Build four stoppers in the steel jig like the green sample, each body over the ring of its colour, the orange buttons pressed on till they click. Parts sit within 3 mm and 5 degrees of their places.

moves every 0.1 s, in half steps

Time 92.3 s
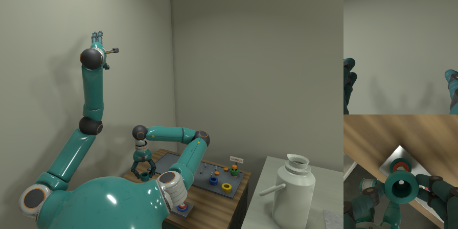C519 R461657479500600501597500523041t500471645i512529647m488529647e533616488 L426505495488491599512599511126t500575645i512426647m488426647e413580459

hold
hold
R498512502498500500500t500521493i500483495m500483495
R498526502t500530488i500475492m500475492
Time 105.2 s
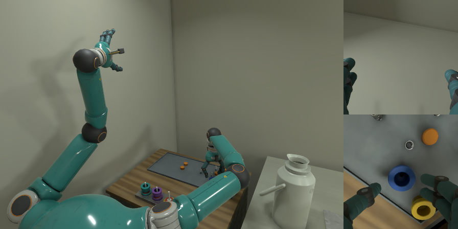C519 R551672496500600500598500522057t500462646i512537646m488536647e560625423 L445505473515491599515599507126t500575645i512426647m488426647e423580441

R500500502
hold
R498500502
hold
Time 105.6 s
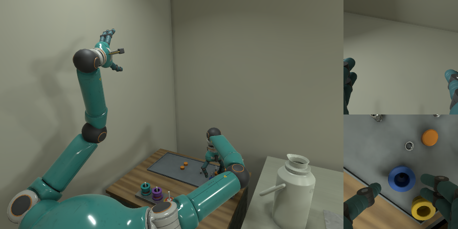C519 R551672497500600500598500522057t500462646i512537646m488536647e560625423 L445505473515491599515599507126t500575645i512426647m488426647e423580441

hold
hold
R502512498
R502526496t500504500i500496500m500496500
R502538498t500505500i500495500m500495500e504506494
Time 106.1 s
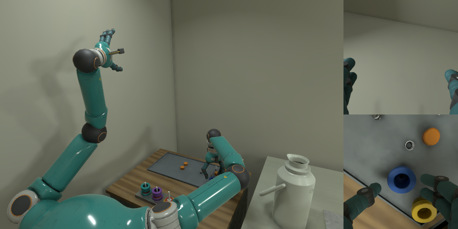C519 R551674496500600500598500522056t500463646i512536646m488536647e560626423 L445505473515491599515599507126t500575645i512426647m488426647e423580441

R502542500t500505500i500495500m500495500
R500528500t500506500i500495500m500495500
R500512500t500506500i500495500m500495500
Rt500506500i500495500m500495500
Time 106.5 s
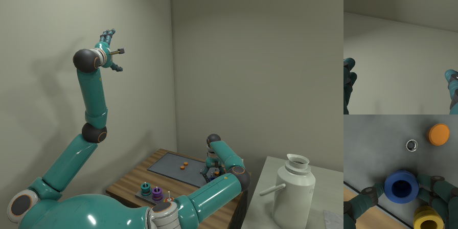C519 R552680496500600500598500522045t500468646i512531647m488531647e560627422 L445505473515491599515599507126t500575645i512426647m488426647e423580441

Rt500500499i500501500m500499500
Rt500507498i500495499m500495499
R500500500500500502500t500514496i500490498m500490498
Rt500520494i500485496m500486496
